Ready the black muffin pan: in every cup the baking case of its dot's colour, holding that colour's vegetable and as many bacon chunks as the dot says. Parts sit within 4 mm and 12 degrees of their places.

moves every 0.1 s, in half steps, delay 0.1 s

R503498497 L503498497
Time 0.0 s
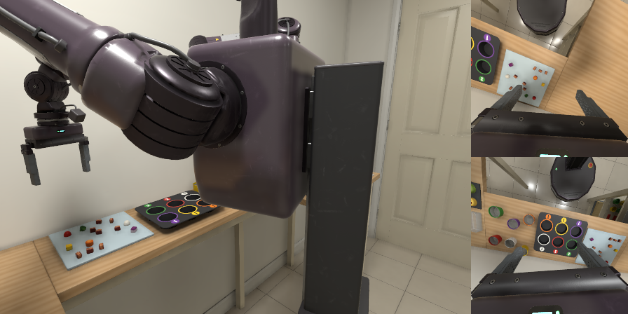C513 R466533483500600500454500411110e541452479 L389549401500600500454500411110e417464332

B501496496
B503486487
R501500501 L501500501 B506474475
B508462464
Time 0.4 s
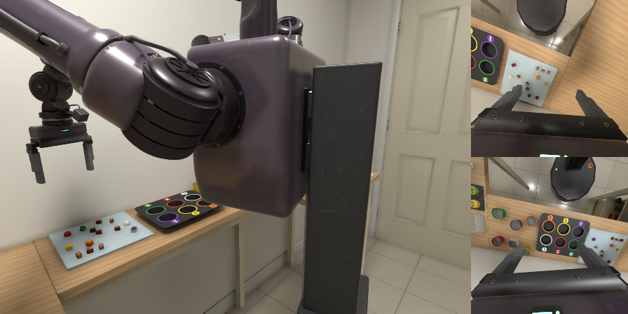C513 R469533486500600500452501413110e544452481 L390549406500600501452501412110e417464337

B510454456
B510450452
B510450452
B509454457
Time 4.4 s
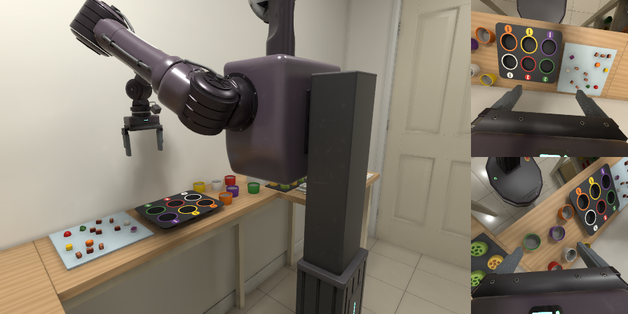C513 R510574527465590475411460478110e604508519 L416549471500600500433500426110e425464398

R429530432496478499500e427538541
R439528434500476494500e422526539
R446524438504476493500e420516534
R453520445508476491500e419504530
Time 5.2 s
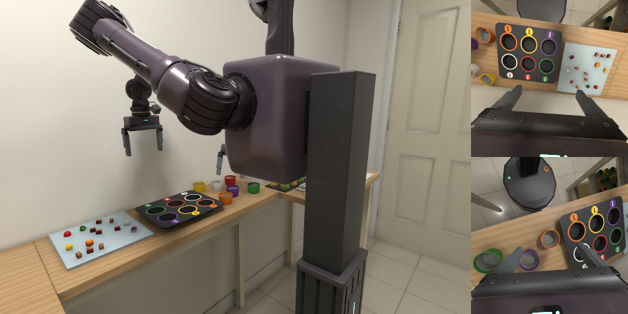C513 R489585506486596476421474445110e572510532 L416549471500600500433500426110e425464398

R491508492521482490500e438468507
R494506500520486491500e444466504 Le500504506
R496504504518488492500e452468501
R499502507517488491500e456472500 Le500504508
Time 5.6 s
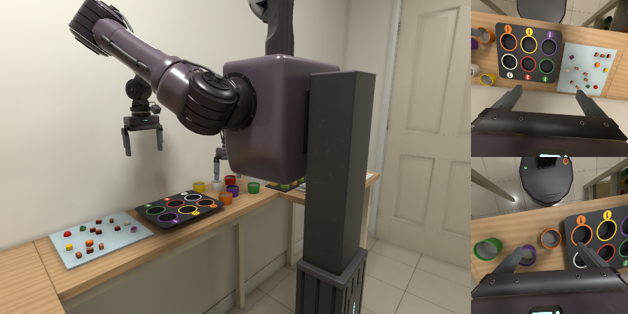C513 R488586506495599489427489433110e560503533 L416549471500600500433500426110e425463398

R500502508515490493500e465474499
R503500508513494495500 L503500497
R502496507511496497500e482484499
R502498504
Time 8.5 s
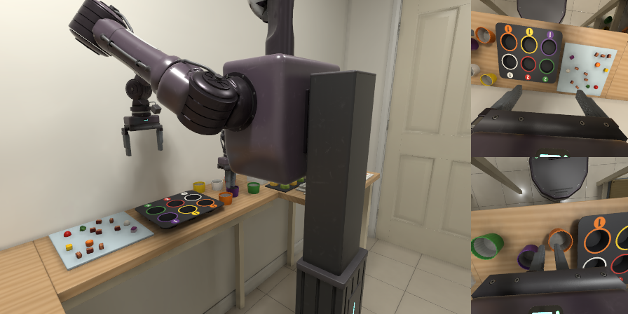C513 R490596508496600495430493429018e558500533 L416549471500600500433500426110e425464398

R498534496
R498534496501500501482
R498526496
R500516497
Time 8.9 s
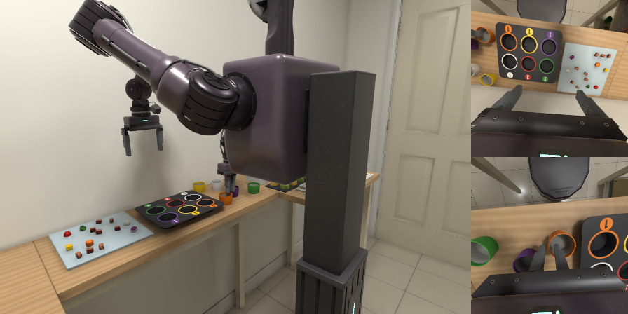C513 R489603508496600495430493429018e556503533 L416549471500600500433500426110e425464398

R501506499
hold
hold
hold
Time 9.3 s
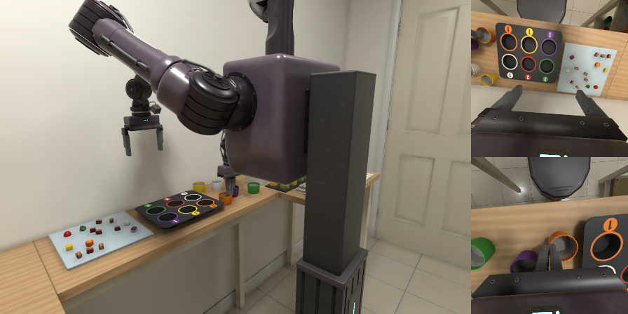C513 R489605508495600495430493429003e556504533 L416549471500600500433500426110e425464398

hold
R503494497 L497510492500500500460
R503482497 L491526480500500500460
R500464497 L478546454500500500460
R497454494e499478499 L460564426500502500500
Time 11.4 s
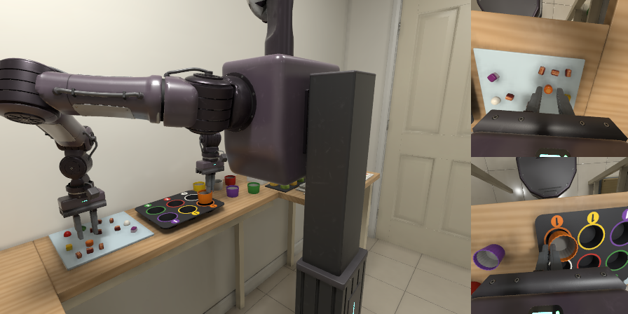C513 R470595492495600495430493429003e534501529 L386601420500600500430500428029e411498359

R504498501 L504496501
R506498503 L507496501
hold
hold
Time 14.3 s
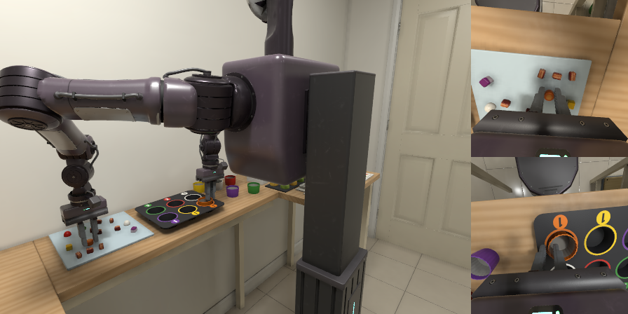C513 R469603493496600495430493429014e533505528 L386607421501600500430501429020e411501361

R503456500500500500504 L514456511e500482506
R503460503 L535452527
R502470510 L556452545
R498486526 L576464562
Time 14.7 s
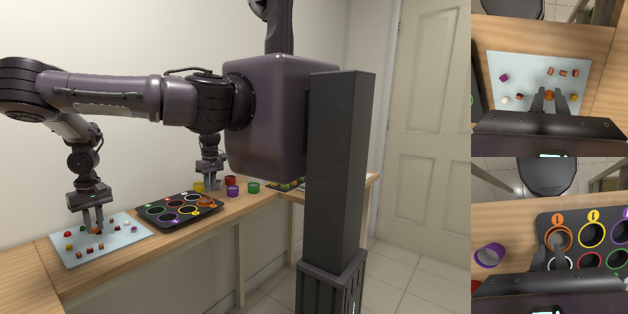C513 R469594494496600495430493429018e535499529 L393597426500600501430501429020e411497361

R491494541 L588476573
R489500555500498500500 L592488577e495490575
R486500564 L594496578500500500500
R485498568501498501500 L594498578
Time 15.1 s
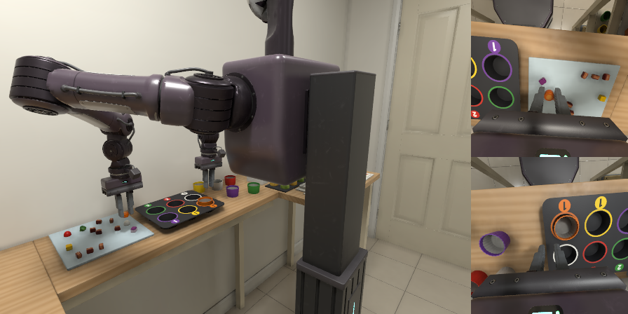C513 R467594503496600495431493428018e536499529 L410593441500600500430500429020e410495371

R485498568501498501500 L595498577
R485498568500498500500 L595498577e512504594
R485498568500498500500 L595498577e521504600
R485498568 L592498577e528506598
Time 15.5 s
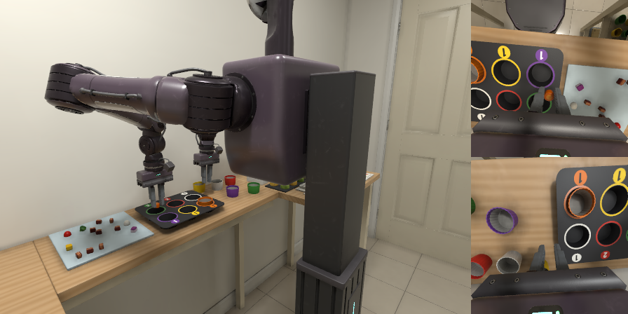C513 R463593521496600495432493427018e535499529 L433593460500600500430500429020e413496396

R485500568501498501500 L592500577e535510597
R485498568 L592498577e545512598
R485498565500498500500 L592498574e552512594
R484500560500498500500 L585502567e556512584
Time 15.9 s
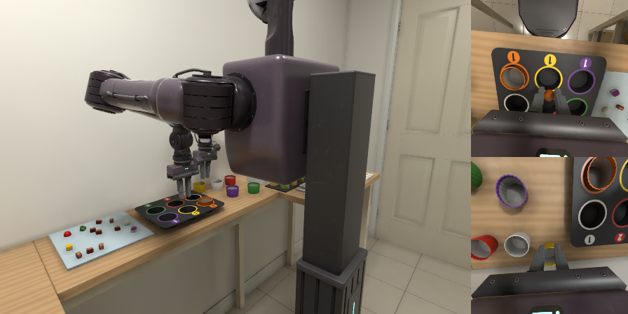C513 R459593535495600495433493426018e533499528 L451593476500600500430500429020e419497412

R487504551e463506484 L575504560e554516571
R491506536 L552508541e541520550
R493506519 L529510522e523518528
R499508504 L513510507
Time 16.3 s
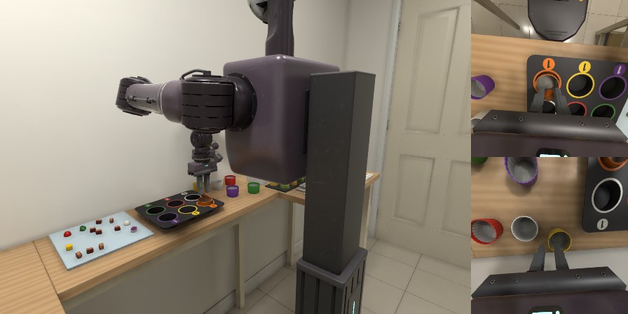C513 R457595545495600494434493426018e527499525 L465595487500600500430500429020e430500427

R500504500 L503506500
hold
hold
hold
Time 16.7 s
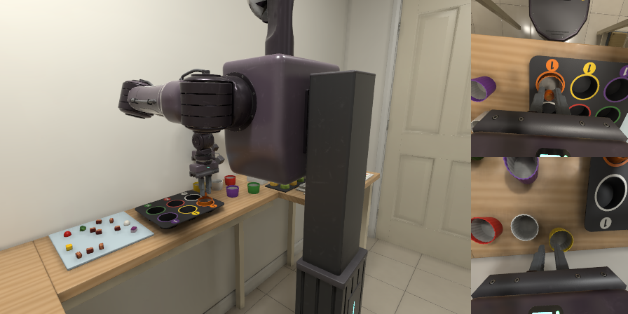C513 R457596546495600495434493426018e526500525 L466596488500600500430500429020e431502428

hold
R500498494
R498498493 L497498494
R500498492500498500500 L498500493
hold
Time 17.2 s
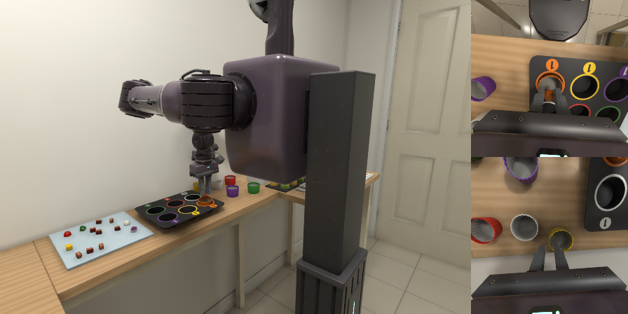C513 R456596546495600495434493426018e526500525 L466596488500600500430500429020e431502428

hold
L500500497
R501502499 L500508497
R501508496 L500520497
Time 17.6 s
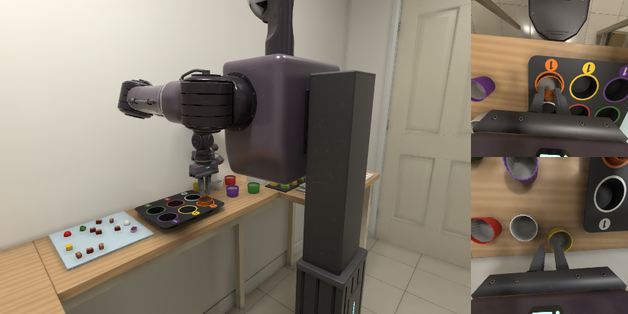C513 R456596545495600494434493425018e526500525 L465597488500600500430500429020e431503428

R500518494 L499530499
R500526494 L497536497
R500530494 L499534499
R500528494500500500482 L500528497500500500510
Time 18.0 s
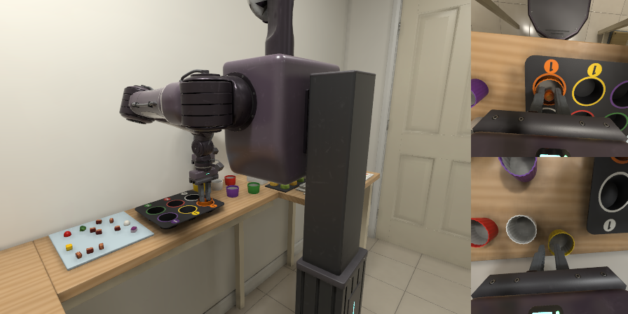C513 R456602545496600494434493425018e525504524 L465605488500600500430500429020e432507429

R501518496 L501518496500500500503
R503510497 L500508497
R503504497 L500502497
hold
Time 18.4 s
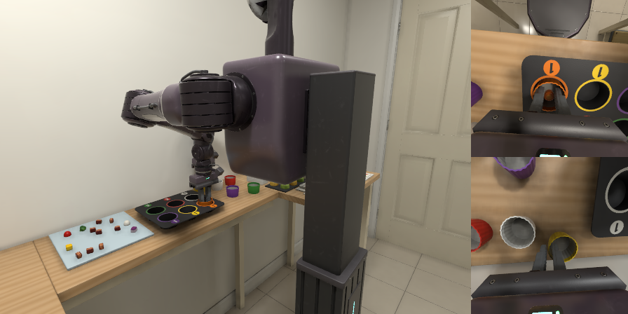C513 R456605545495600494434493425005e524505524 L465608488500600500430500429026e432509429

hold
hold
hold
hold
R501490496 L501488496
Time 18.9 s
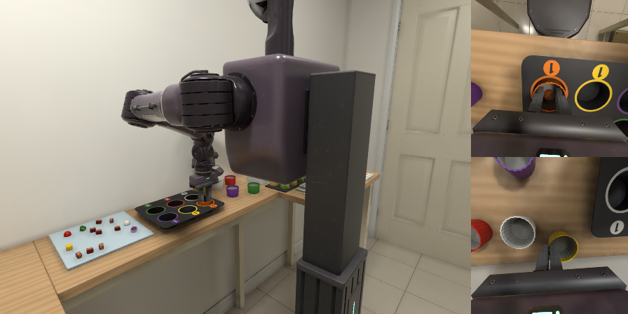C513 R456605545495600494434493425003e524506524 L465608488500600500430500429023e432509429

R501480496 L503474497
R500464497 L503458497
R501452493 L500450494500500500497e496470496
R502448483 L493456493500504500496
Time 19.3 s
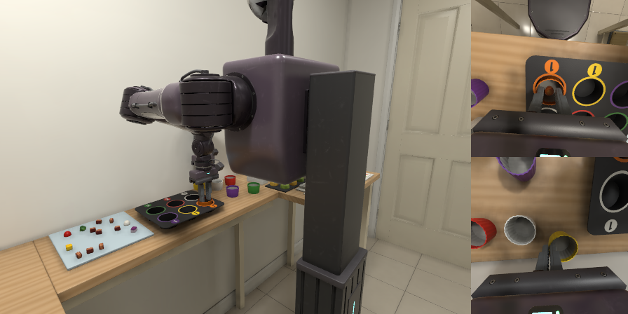C513 R456600545495600494434493425003e525504525 L465601488500600500430500429023e431506428

R501450467 L486468489500514500500
R500460445 L464482474500530500500
R500474422e507482501 L440492459500548500500
R498486407 L415498444500564500500
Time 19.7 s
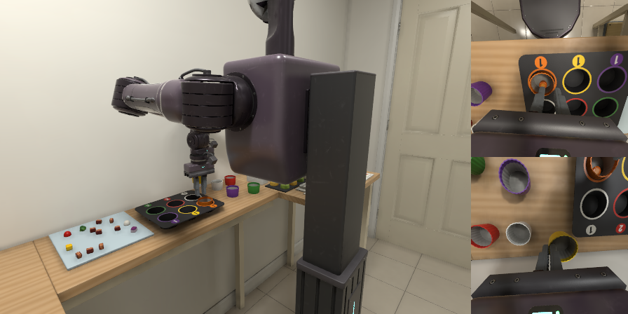C513 R456590536495600495434493425003e529498526 L459596485500600500419500441019e428500425

R498494401 L401500436500574500500e456466430
R499498400 L397500432500580500500
R499500400500500500500 L398498430500584500500
R500500398 L398498430500584500503
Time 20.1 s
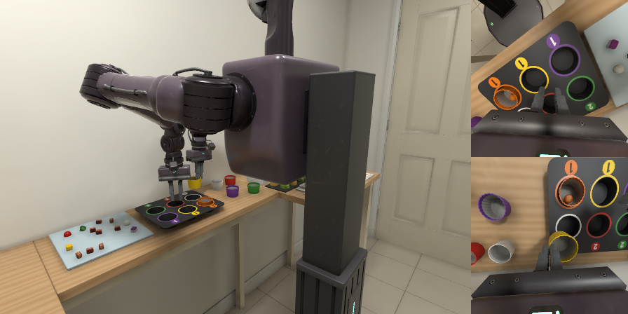C513 R455590515495600495434493425003e529497526 L438596471500600500400500494019e419494410

R500500398 L397498432500584500500e483468437
R499498400 L397500432499584501500e486478440
R499498402 L398498433500584503500e481508433
R501504409 L407504436500578500500e483524440
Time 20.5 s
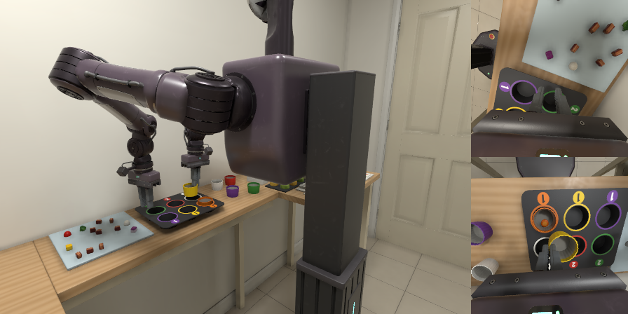C513 R455589493495600495434493425003e524498524 L415596456500600500416500555022e413488394

R501510421 L417510445500568500500e489524456
R501518443 L443516462499548501500e494520478
R502522469 L468518478499530501500
R504518487 L488516492499514501500
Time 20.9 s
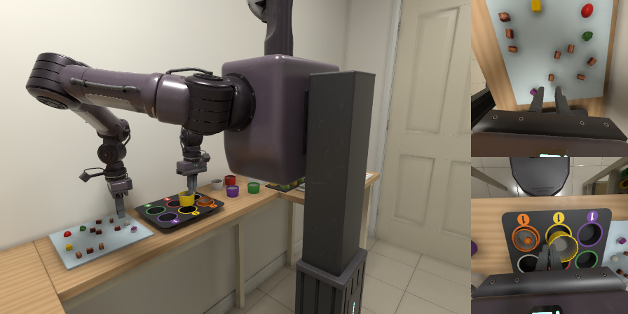C513 R454593477496600495434493425003e516501519 L398599445501600500449500586022e410493382

R504512498 L500510500
L504504501
R503500500 L503500500501500501500
hold
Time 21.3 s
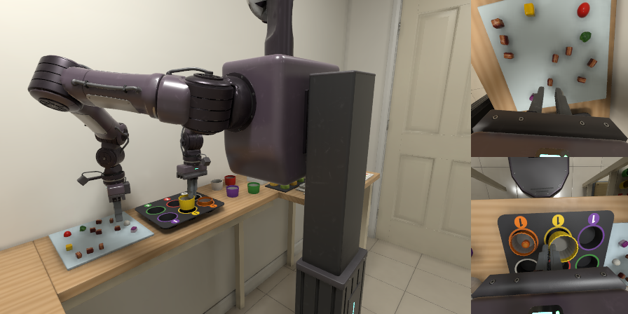C513 R454595477496600495434493425003e516503519 L397601446500600500451500587022e410494382

hold
L503498500
hold
R504498501 L504498501
R504500504 L506498503
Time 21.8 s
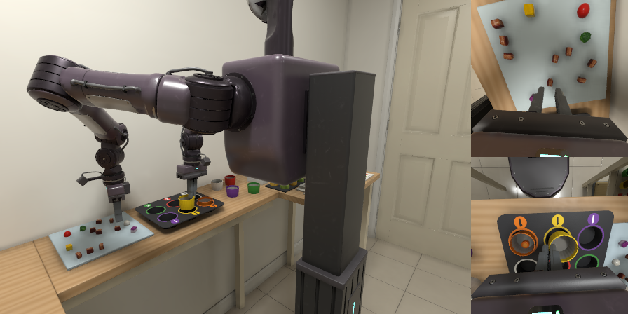C513 R454595477496600495434493425003e516503519 L397601446500600500451500587022e410494382

L506498503
hold
hold
R503506500 L503502500
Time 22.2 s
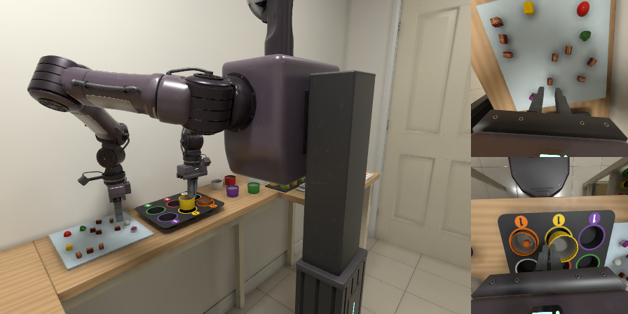C513 R454595478496600495434493425003e516503519 L398601446500600500451500587022e410494382

R504516501 L503508500
R503526503 L501514499
R501530501e490510496 L501520499500500500497
R503528500 L501522499
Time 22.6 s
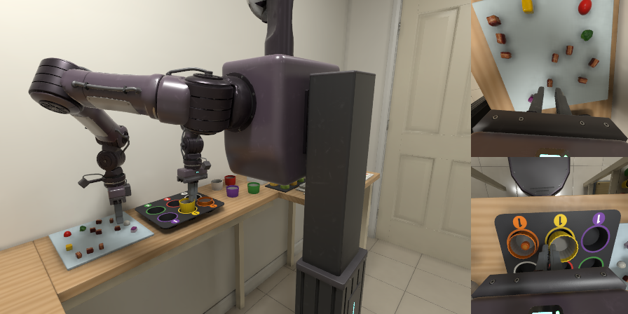C513 R454600478496600495434493425003e516505519 L398604446500600500451500587022e410495383

R503520500501500501511 L501522499e499522510
R504514498 L503516500e499522507
R503508500 L503508500500500500497
hold
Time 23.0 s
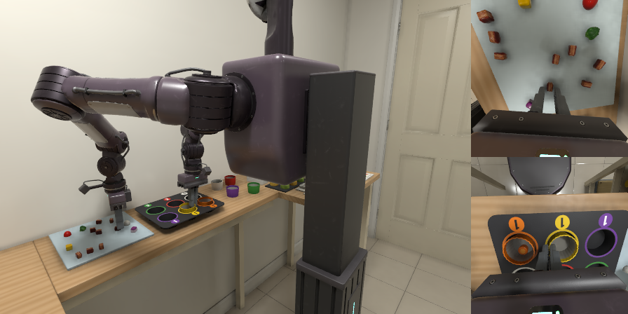C513 R454604478496600495434494425010e515506518 L398608446500600500451500587016e410498384

L503498500500500500497
hold
L501498499500500500497
hold
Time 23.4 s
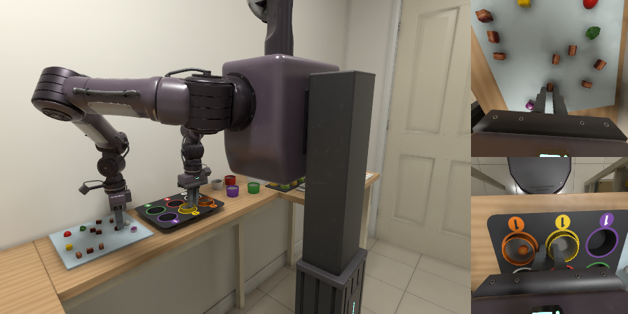C513 R454604478495600495434493425014e515507518 L397608446501600500451500587012e410499384

L503498500
L504498501500500500496
L503498500499500501509
L503498500499500501497
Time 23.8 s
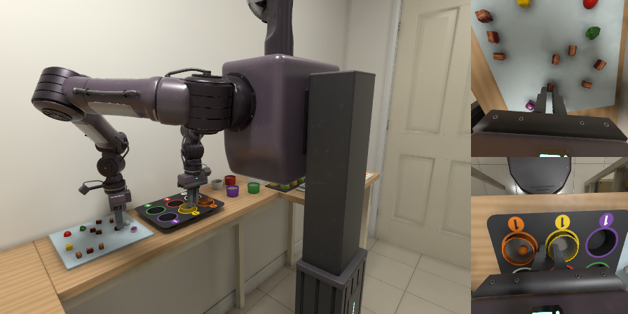C513 R454604478495600495434493425014e515507518 L397608446501600500451500587010e410499384

hold
R503496500 L503496500501500501509
R503488500 L503490500
R503478500 L503480500
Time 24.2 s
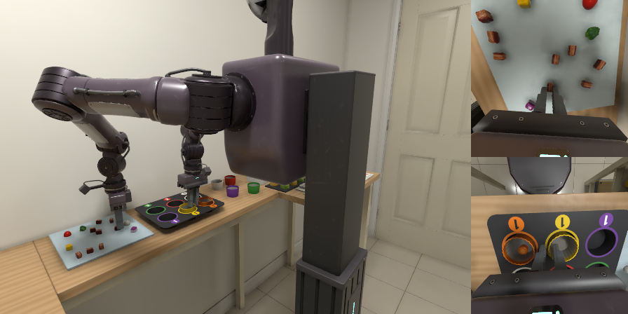C513 R454604478495600495434493425014e515506518 L397608446500600500451500587011e410499384

R503464500 L507466501500496500500
R504456501500500500504 L516456507499490499500
R506460506 L536452520500476500500
R509472517 L556454531500460500500
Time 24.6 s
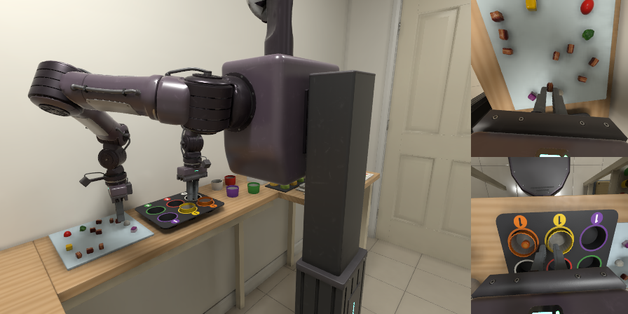C513 R455595478495600495434493425014e517502519 L401599448500600500442500582011e410495382

R515484542 L575464544500446500500e505494535
R524494567 L588474553499436499500e507502551
R530500593 L593486559499430499500e508512558
R535500608500502500500 L595496557500428500500e513520565
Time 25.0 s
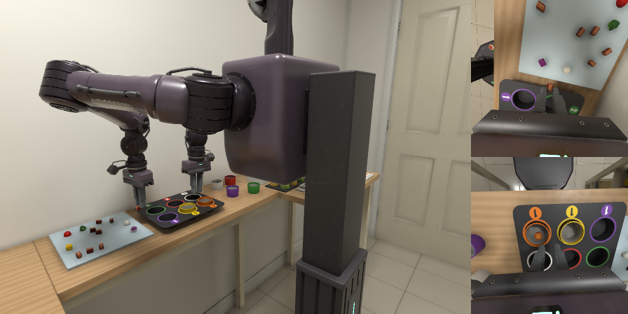C513 R458593489495600495434493425018e522501523 L416594457500600500416500554011e411495388

R537498615500504500500 L593498556500428500500e519510570
R539498615500504500500 L592500554500428500500e526502577
R538498617500504500500 L592498554500428500500e533498581
R537498615 L592498554500428500500e536500576
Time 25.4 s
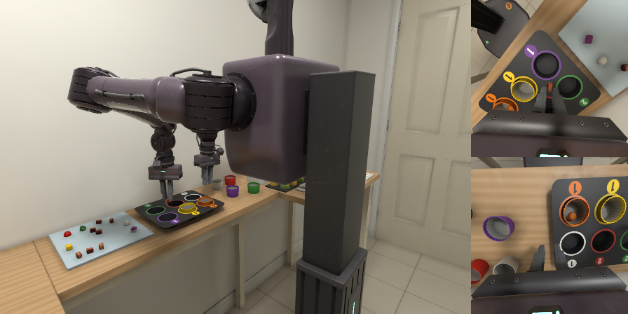C513 R467593518495600495432493427018e539499530 L438594471500600499400500495011e417496407

R537498615500502500500e531494508 L592498554501426499500e540514574
R537500612500504500500e523496505 L589500554500428500500e541524570
R531500604e511498503 L582502548501434501500e545528565
R529504591503502500500 L572506541501442501500e539528554
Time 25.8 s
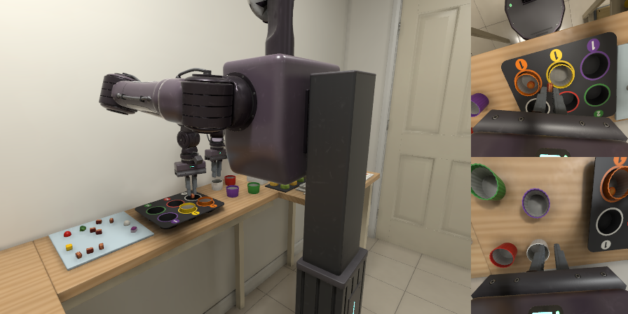C513 R474594540495600494431492428018e545498532 L456594482500600499413499451011e424499419

R521504562 L550508529501460499500e531522537
R512508534 L530510515501476499500
R505508513 L513508504501488499500
R500502500 L504506498
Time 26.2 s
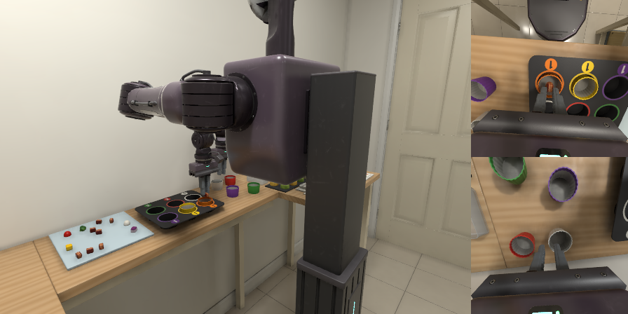C513 R478595553495600495430493428018e547498532 L466596488500600500430500429011e430503427

hold
R500500497
L500498497
hold
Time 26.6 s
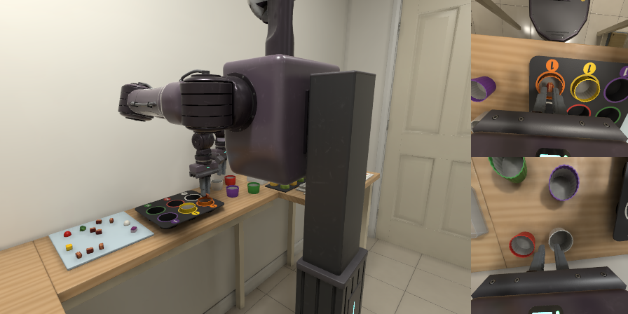C513 R478596553495600495430493428018e546499532 L466597488500600500430500429011e431504428

hold
hold
R500496494 L498498496
R500496492 L498498493
R498496493 L498498493
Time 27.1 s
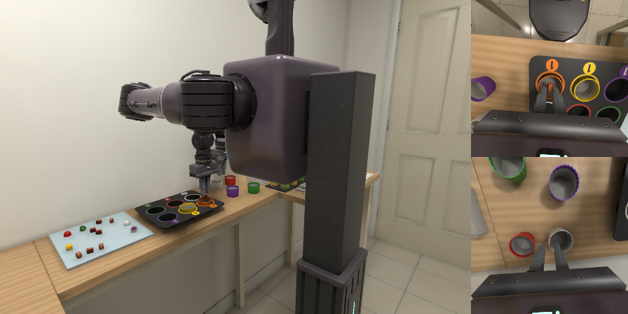C513 R477596553495600495430493428018e546499532 L465597488500600500430500429011e430504427

hold
hold
hold
R501500496 L500508497
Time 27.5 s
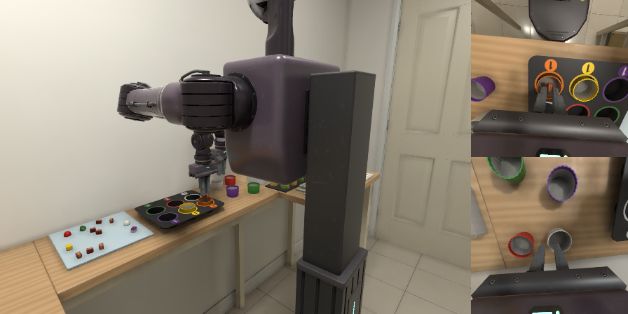C513 R477596553495600495430493429018e546499532 L465596488500600500430500429011e430504427

R501504496 L500520497
R500508497 L500530497
R500512497 L500534497
R500520497 L501532499501498501500
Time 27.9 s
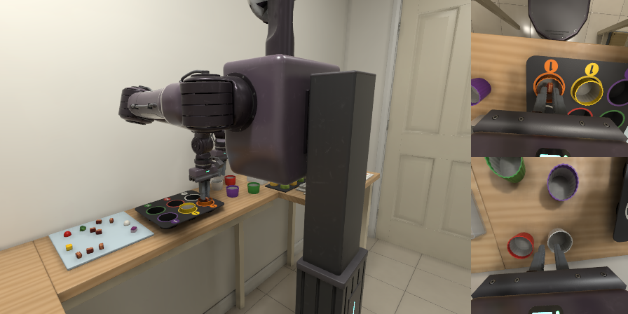C513 R477597553495600495430493429018e546499532 L465602488500600500430500429011e431506428

R500524497 L500524497
R501526496 L501516496500500500500
R501524496500500500482 L500508497500500500510
R500516497 L500502497500500500504
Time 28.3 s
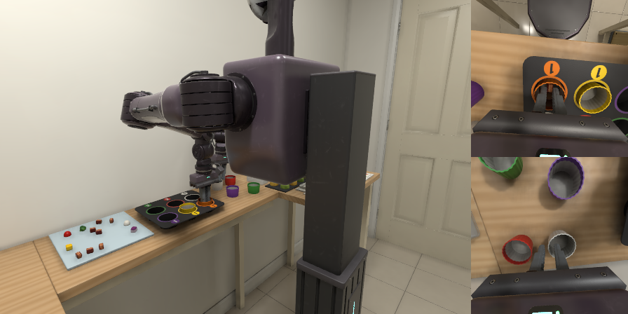C513 R477603552495600495430493428018e545502532 L465607488500600500430500428011e431510428

R500508497
L500498497
hold
R501498499
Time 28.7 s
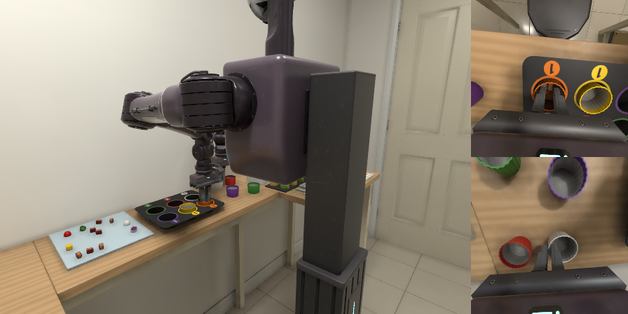C513 R477605552495600495430493428004e544504532 L465607488500600500430500428015e432510428

hold
hold
hold
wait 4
R503490497 L500488497
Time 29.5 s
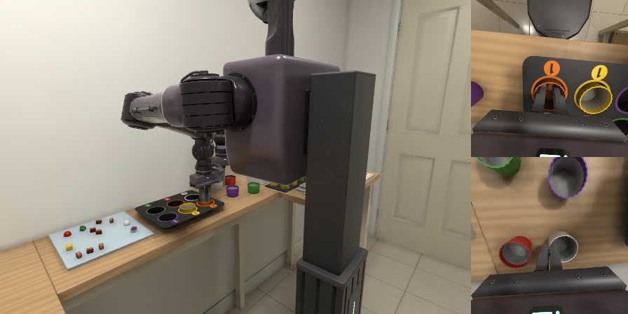C513 R477605553495600495430493428003e544504532 L465607488500600500430500428015e432510428

R503480497 L500476497
R500464497 L501462496
R500452494 L500454494500500500512e497470500
R498446490 L496458493500502500500
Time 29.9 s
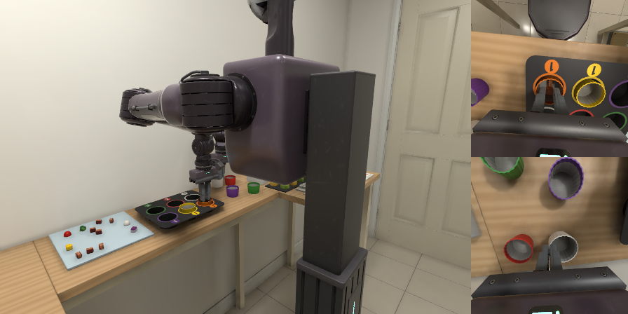C513 R477600553495600495430493428003e545502532 L465601488500600500430500428015e431508428

R495450485 L487470488500504500500
R489462473 L468484470500506500500
R482474464 L445494453
R479486455 L424500438500502500500
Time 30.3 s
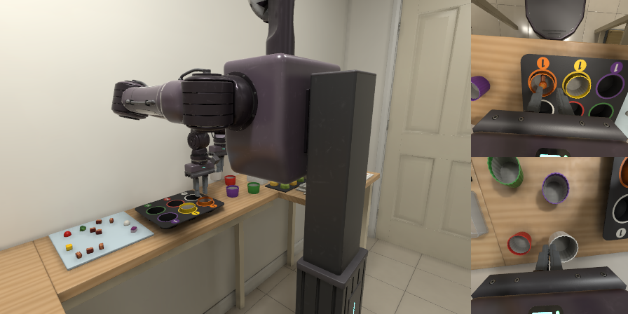C513 R476591549495600495430493429003e547497532 L460595484500600500428500430027e428503424

R478494451e480496495 L412500427
R480498451e477496495 L406498422e454488412
R479498452 L406498422e461486413
R481498454 L409498424500502500500e470490416
